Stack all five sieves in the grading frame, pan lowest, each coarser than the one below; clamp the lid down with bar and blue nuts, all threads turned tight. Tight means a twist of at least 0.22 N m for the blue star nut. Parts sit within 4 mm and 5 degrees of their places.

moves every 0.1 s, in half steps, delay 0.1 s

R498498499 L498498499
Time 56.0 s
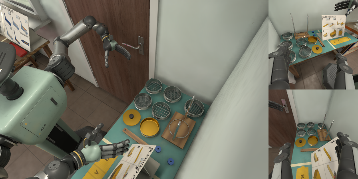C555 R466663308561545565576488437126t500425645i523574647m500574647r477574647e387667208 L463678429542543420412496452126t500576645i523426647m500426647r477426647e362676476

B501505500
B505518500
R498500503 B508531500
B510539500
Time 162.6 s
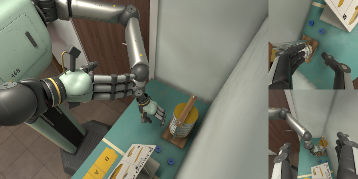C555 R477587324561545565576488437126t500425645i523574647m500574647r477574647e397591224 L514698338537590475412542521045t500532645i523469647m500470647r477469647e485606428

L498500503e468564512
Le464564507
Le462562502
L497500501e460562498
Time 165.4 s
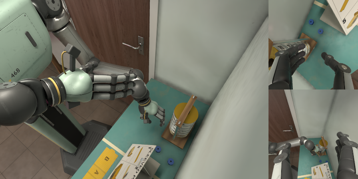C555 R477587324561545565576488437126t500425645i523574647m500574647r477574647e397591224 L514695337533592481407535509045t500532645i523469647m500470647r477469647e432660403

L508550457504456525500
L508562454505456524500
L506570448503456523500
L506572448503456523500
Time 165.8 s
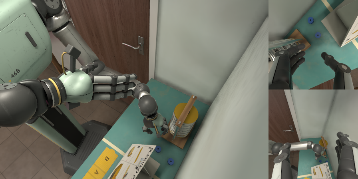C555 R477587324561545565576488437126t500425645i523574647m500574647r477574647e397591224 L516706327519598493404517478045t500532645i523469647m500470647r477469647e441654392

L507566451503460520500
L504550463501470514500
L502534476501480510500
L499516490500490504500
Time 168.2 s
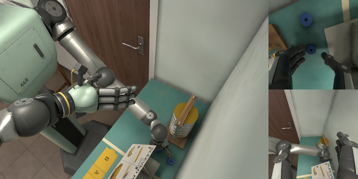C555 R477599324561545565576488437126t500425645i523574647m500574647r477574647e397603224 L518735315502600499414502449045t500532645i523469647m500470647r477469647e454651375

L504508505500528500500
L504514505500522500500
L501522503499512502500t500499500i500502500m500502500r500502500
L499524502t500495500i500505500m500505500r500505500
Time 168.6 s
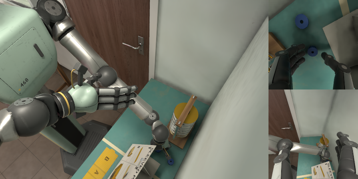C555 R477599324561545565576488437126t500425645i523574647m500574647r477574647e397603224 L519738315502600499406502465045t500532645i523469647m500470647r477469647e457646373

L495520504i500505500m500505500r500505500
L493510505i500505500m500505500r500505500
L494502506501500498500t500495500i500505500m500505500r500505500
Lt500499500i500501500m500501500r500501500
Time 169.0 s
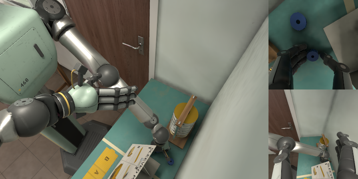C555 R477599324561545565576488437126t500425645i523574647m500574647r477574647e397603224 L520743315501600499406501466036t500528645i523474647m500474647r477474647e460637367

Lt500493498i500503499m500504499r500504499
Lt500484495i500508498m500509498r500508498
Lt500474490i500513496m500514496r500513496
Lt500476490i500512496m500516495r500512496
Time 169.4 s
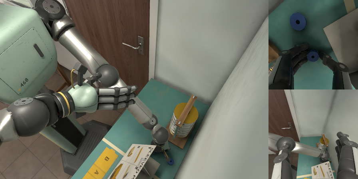C555 R477599324561545565576488437126t500425645i523574647m500574647r477574647e397603224 L519743315502600499406502467030t500524644i523478646m500476647r477478646e460637366

Lt500477490i500510497m500520494r500511497
Lt500481492i500504499m500517495r500510497
Lt500484494i500500501m500516496r500509498
Lt500486495i500497501m500515496r500507498
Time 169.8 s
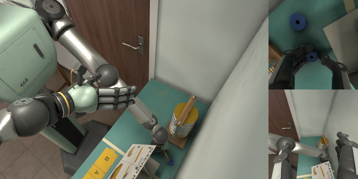C555 R477599324561545565576488437126t500425645i523574647m500574647r477574647e397603224 L519743315502600499406502467028t500520643i523491642m500475647r477482645e460637366

Lt500488497i500496502m500514497
L496496507t500490497i500496501m500512497r500505498
R498488503e500492500 L496486507t500491498r500504499e503490504
R498472503e500474500 L496470507t500492497i500497501m500511498e503474504
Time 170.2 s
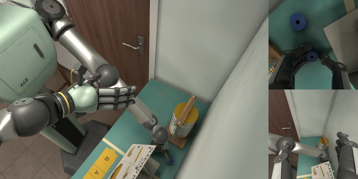C555 R477599324561545565576488437126t500425645i523574647m500574647r477574647e397603224 L519743315502600500406502467029t500521644i523487644m500475647r477482645e460637366

R498456503e502462501 L496454507t500496499i500496502r500501500e503462506
R497452505e503458502 L493446505e503460506
R497456505e502460501 L492450507t500496499e501458503
R498468503e497468501 L494462506r500501500e498458495
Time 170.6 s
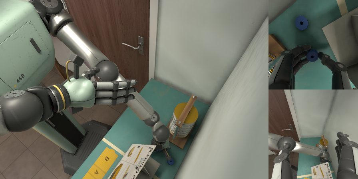C555 R477591324561545565576488437126t500425645i523574647m500574647r477574647e398595224 L520735315502600500406502467029t500522644i523483646m500475647r477481646e461630367

R499484502 L494482506t500496499i500499500m500509498e496476495
Lr500499500e498494499
Lt500496499i500499500m500508498
Li500499500
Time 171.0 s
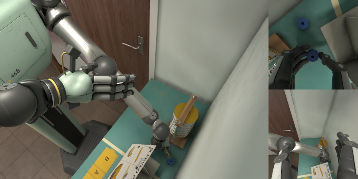C555 R477587324561545565576488437126t500425645i523574647m500574647r477574647e397591224 L519731315502600499406501467030t500523645i523482646m500476647r477481646e460625367

hold
L494492506498500499500t500498499i500498500m500507498
L490488510e494538536
L474486522i500499500e478574563
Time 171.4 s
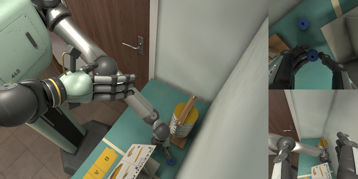C555 R477587324561545565576488437126t500425645i523574647m500574647r477574647e397591224 L519731315502600499406502467030t500523645i523481646m500476647r477481646e461625367

L459486532t500495499i500501500r500501500e464584569
L449482538499502502500t500491498i500503500m500508498r500502500e450578564
L441478545t500489497i500504499m500509498r500503499e443572557
L440470554500502500500t500488496i500504499m500511497r500504499
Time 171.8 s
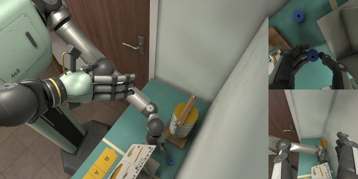C555 R477587324561545565577488437126t500425645i523574647m500574647r477574647e397591224 L512728320502600499405502467030t500524645i523481646m500476647r477481646e452643382

L446456564500502500500t500488496i500504499m500513497r500505499
L466444573500502500500t500490497i500502500m500511497r500504499
L501434576502504501500t500492498i500499500m500510498
L531432572t500494499m500509498r500502500
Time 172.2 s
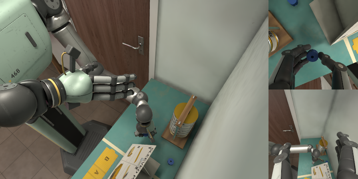C555 R477587324561545565576488437126t500425645i523574647m500574647r477574647e397591224 L501719333503600498405503469029t500522644i523486645m500476647r477482646e436656392

L550432562501502503500t500495499r500501500
L562432557500502500500t500495499i500498501m500508498
L564432554500502500500t500496499i500498501m500507498r500501500
L565432557500504500500t500498499i500497501r500499500
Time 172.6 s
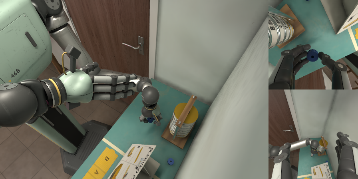C555 R477587324561545565576488437126t500425645i523574647m500574647r477574647e397591224 L511705346503600498404503471029t500523645i523484645m500476647r477482646e435656388

L564430558m500506498
L560432557501502498500
L561432555502502497500m500506498
L563432556500502496500
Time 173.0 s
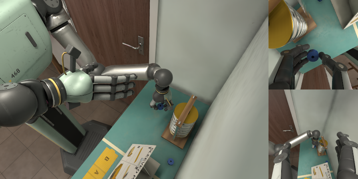C555 R477587324561545565576488437126t500425645i523574647m500574647r477574647e397591224 L525690358503600498404503473030t500524645i523481646m500477647r477481646e443650384

L563432556499502497500t500495499m500507499r500501500
L566434555501502498500
L573438550501504498500i500501500
L582454534m500507498
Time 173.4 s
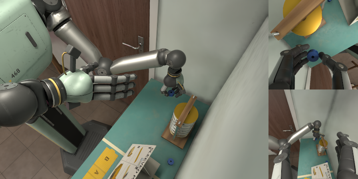C555 R477587324561545565576488437126t500425645i523574647m500574647r477574647e397591224 L539676370505600498404504474030t500524645i523481646m500477647r477481646e455643386

L587482508500504500500t500496499
L579504489e584418551
L555516483500500500500
L529516484500500500500t500495499
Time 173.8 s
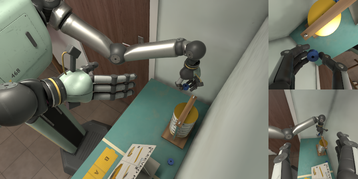C555 R477587324561545565576488437126t500425645i523574647m500574647r477574647e397591224 L557672373504600499403504477030t500524645i523482646m500477647r477481646e473628395

L508508493
hold
Lt500497499i500499500m500506498
Lr500499500
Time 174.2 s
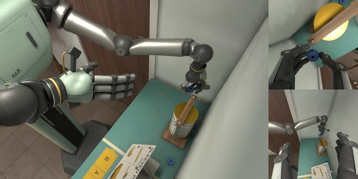C555 R477587324561545565576488437126t500425645i523574647m500574647r477574647e397591224 L562674371504600499403504477030t500524645i523482646m500477647r477481646e477622397

hold
hold
L496500500
Lt500495499r500501500
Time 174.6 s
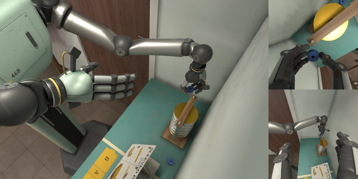C555 R477587324561545565576488437126t500425645i523574647m500574647r477574647e397591224 L562674371504600499403504477030t500525645i523481646m500477647r477480646e477622397

hold
hold
hold
L500498488
L506498476499500502500
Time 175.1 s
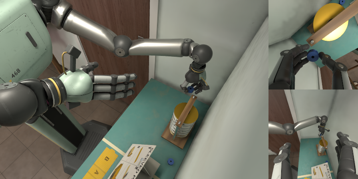C555 R477587324561545565576488437126t500425645i523574647m500574647r477574647e397591224 L562674371504600499403504477030t500524645i523481646m500477647r477481646e477623397

L510496469501500503500t500496499
L510496469
L505500475500500500500
L501504482m500502500r500503499
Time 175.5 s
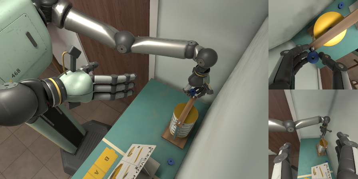C555 R477587324561545565576488437126t500425645i523574647m500574647r477574647e397591224 L564674365502600500403502477027t500524645i523481646m500479646r477480647e480615395

L499506493m500501500
L498506499t500497500r500501500
L494508503t500501501i500498501m500498501r500498501
L494508503
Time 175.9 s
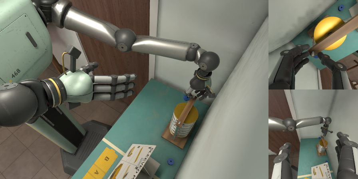C555 R477587324561545565576488437126t500425645i523574647m500574647r477574647e397591224 L565676362502600499403502477021t500520644i523481646m500482646r477482646e481612394

L495508502t500502500
L495506502r500499500
L495504502t500501500
hold
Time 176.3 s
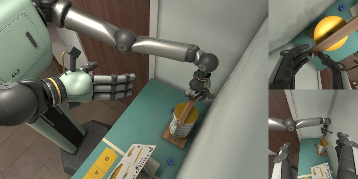C555 R477587324561545565576488437126t500425645i523574647m500574647r477574647e397591224 L565678362503600499403502477024t500521645i523480647m500480647r477480647e481613394

hold
hold
L496480503m500499500
L491458504t500503501i500499500m500497500r500498500e503494499
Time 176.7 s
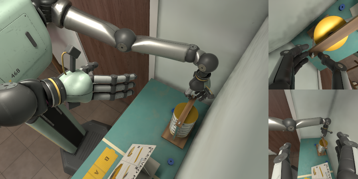C555 R477587324561545565576488437126t500425645i523574647m500574647r477574647e397591224 L565678362502600499403502477024t500522645i523480647m500480647r477480647e481612394

R496498503 L475438511495494497500t500506500i500495500m500494500r500495500e487528499
L456436526490486494500t500509500i500492500m500492500r500492500
L443466541484478491500t500510500i500490500m500491500r500490500
L436508549479472488500m500493500
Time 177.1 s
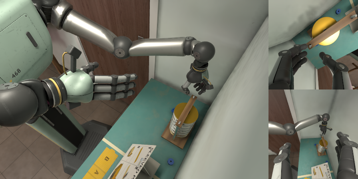C555 R477587324561545565576488437126t500425645i523574647m500574647r477574647e397591224 L560666366507600494405505470036t500528645i523474647m500474647r477474647e477621393

L443552544479468488500
L459584537479468488500
L474600527480470487500
L479606525482472488500
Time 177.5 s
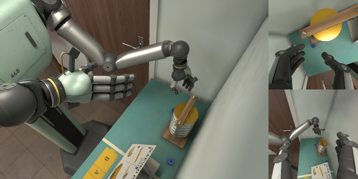C555 R477587324561545565576488437126t500425645i523574647m500574647r477574647e397591224 L550678373519596481414507449047t500533645i523469647m500468647r477468647e459641390

L478604522482472488500e438560578
L479602521482472488500
L479602521482474488500
L479604521480474487500
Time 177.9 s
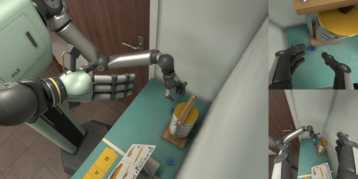C555 R477587324561545565576488437126t500425645i523574647m500574647r477574647e397591224 L546701377532591474427506432047t500533645i523468647m500468647r477468647e445654405

L480604519481474485500
L480602519483474486500
L482588515486478488500
L487562511490482490500
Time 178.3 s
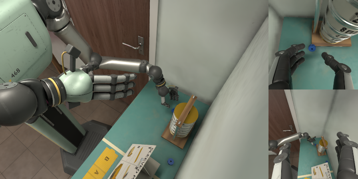C555 R477587324561545565576488437126t500425645i523574647m500574647r477574647e397591224 L542723381545584469441502419047t500533645i523468647m500468647r477468647e431661415

L492536507492490493500
hold
L498502503500498500500
L499498502
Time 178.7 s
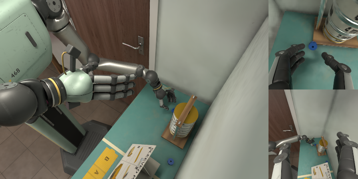C555 R477587324561545565576488437126t500425645i523574647m500574647r477574647e397591224 L542730382550581468446500416047t500533645i523468647m500468647r477468647e427662416

hold
L505504496502502501500
L516516488504504505500
L522524485505504507500
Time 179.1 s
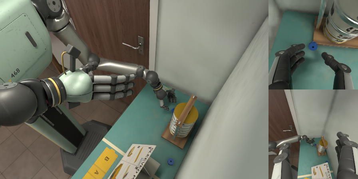C555 R477587324561545565576488437126t500425645i523574647m500574647r477574647e397591224 L542731381549582469446500416047t500533645i523468647m500468647r477468647e428662415

L525526484505502507500
L520524488
L513518493502502501500t500499500i500501500m500501500r500501500
L507516495t500496500i500505500m500504500r500504500
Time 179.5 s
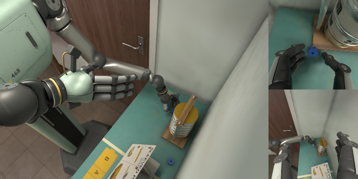C555 R477587324561545565576488437126t500425645i523574647m500574647r477574647e397591224 L548737378545585471445500417047t500533645i523468647m500468647r477468647e438658413

L506512494t500495500i500506500m500505500r500505500
L502510497t500495500i500506500m500505500r500505500
Lt500495500i500506500m500505500r500505500
Lt500495500m500505500r500505500
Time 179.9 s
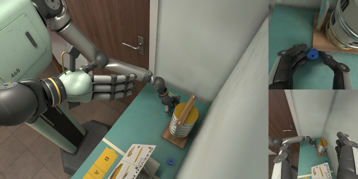C555 R477587324561545565576488437126t500425645i523574647m500574647r477574647e397591224 L549740377545585471444501417038t500529645i523474647m500473647r477473647e442657412

Lt500496499i500503499m500502499r500502499
Lt500489497i500506498m500506499r500506499
Lt500482493i500510497m500510497r500509497
Lt500484495i500508498r500508498
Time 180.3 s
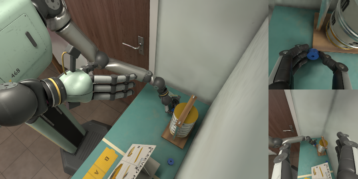C555 R477587324561545565576488437126t500425645i523574647m500574647r477574647e397591224 L549740377545585471444501417031t500524644i523480646m500475647r477477646e442657412

Lt500491497i500504499r500504499
Lm500515496r500503500
Lt500492498i500501500
Lt500490497i500502500m500516496r500504499
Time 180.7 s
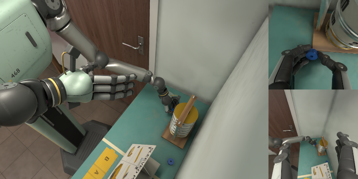C555 R477587324561545565576488437126t500425645i523574647m500574647r477574647e397591224 L549740377545585471444501417030t500521643i523486644m500474647r477482645e442657412

Lt500490497i500501500m500515496
Lt500491497r500502499
Lt500492498i500499500m500513497r500501500
Lt500493499
L500498500t500494499i500498501
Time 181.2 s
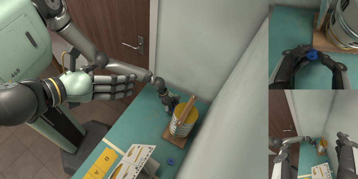C555 R477587324561545565576488437126t500425645i523574647m500574647r477574647e397591224 L549740377545585471444501417030t500521644i523487644m500474647r477482645e442657412

Lm500512497
Lt500494498m500511497r500499500
Lt500495498i500499500m500508498
Lt500496499i500498501m500507499
L496496503m500509498r500499501
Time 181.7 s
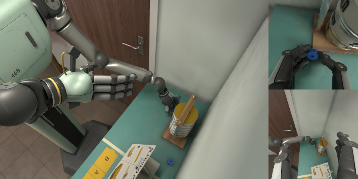C555 R477587324561545565576488437126t500425645i523574647m500574647r477574647e397591224 L549740377545585471444501417030t500522645i523485645m500475647r477482645e442657412

L488486509501500503500t500498500m500508498r500499501
L481480514503500506500i500498500r500499501
L478484515511504513500m500507498r500499500
L476492514517506523500t500498499
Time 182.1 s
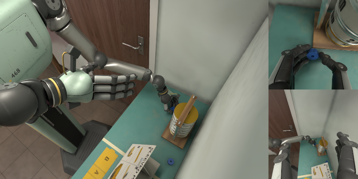C555 R477587324561545565576488437126t500425645i523574647m500574647r477574647e397591224 L546738379541587472444501417031t500524645i523483646m500475647r477480646e439658413

L479496513519508527500t500497499m500506499
L479500513521508528500t500496499
L479498513521508528500i500501500
L476498514521508528500t500494498m500507498r500501500
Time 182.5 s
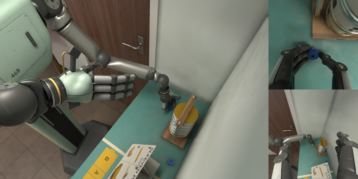C555 R477587324561545565576488437126t500425645i523574647m500574647r477574647e397591224 L542738382522596485439501421031t500524645i523482646m500476647r477480646e444655412

L479500513519506527500t500495499
L482502511517506523500t500494498
L486506508513504514500t500496499m500506498
L490512506507502508500t500497499m500505499
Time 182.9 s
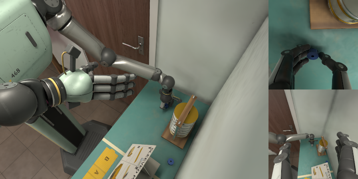C555 R477587324561545565576488437126t500425645i523574647m500574647r477574647e397591224 L537739385504600497435501424030t500524645i523483646m500476647r477481646e453650410

L494516503t500499500m500502500
L497516501t500501500i500499500m500499500r500499500
L496508500
Lt500501500i500498500m500499500r500498500
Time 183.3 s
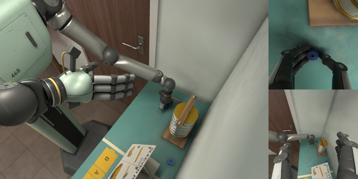C555 R477587324561545565576488437126t500425645i523574647m500574647r477574647e397591224 L537742385502600499435500424033t500524645i523483646m500474647r477480646e456647409

L497498501t500502500i500498500m500499500r500498500
Lt500504500i500496500m500497500r500496500
Lt500506500i500491501m500495500r500493501
L497498501m500497500
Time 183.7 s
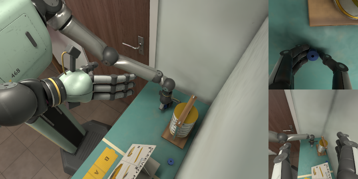C555 R477587324561545565576488437126t500425645i523574647m500574647r477574647e397591224 L537742385502600499435500424037t500527645i523480646m500472647r477477646e456647408

Li500493500m500499499r500495500
Lt500501500r500497500
Li500498500m500501500
hold
hold
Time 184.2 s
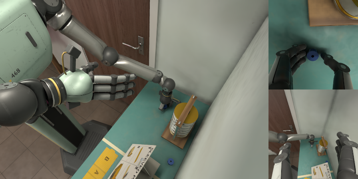C555 R477587324561545565576488437126t500425645i523574647m500574647r477574647e397591224 L537742385502600499435500424042t500531645i523471647m500471647r477471647e456647408

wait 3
L496496503
hold
hold
L497498501
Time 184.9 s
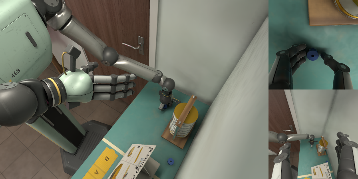C555 R477587324561545565576488437126t500425645i523574647m500574647r477574647e397591224 L536742385502600499435500424042t500531645i523471647m500471647r477471647e456648409

Lt500499500m500501500
Lt500495500i500504500m500505500r500504500
L497500501t500494500i500505500m500506500r500505500
L496502503t500494500i500505500m500506500
Lt500495500i500505500m500505500r500505500
Lt500495499i500502500m500503499r500502500
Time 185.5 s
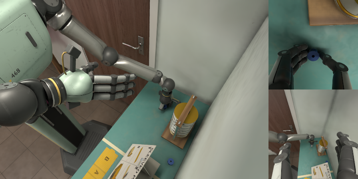C555 R477587324561545565576488437126t500425645i523574647m500574647r477574647e397591224 L536743386502600499435500424032t500526645i523476647m500476647r477476646e456648409

Lt500486495i500506498m500508497r500506498
Lt500478491i500509497m500513496r500509497
Lt500481492
Li500506498m500517495r500506498
